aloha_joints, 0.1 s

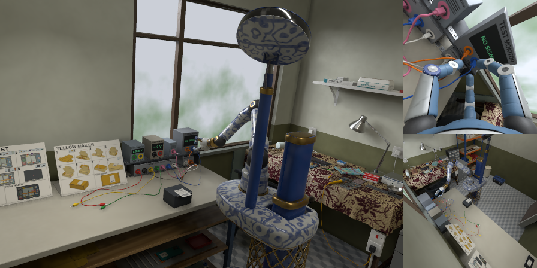R joints 47 45 42 118 -2 -36 30, 678 -88 195, 91 1 -42, 21 -87 44, 30, tips 0 -23 147, 20 11 147, -20 12 147. Torso joints 527. Base. Camera -876 1141 818, 75 -61 -26, -61 -79 9
[0.825, 0.789, 0.727, 2.065, -0.034, -0.636, 0.532, 0.21, 0.000, -0.023, 0.147, 0.020, 0.011, 0.147, -0.020, 0.012, 0.147, 0.527, 0.000, 0.000, 0.000]

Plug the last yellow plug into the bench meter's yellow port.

[0.823, 0.789, 0.727, 2.065, -0.033, -0.637, 0.531, 0.21, 0.000, -0.023, 0.147, 0.020, 0.011, 0.147, -0.020, 0.012, 0.147, 0.527, 0.000, 0.001, 0.000]
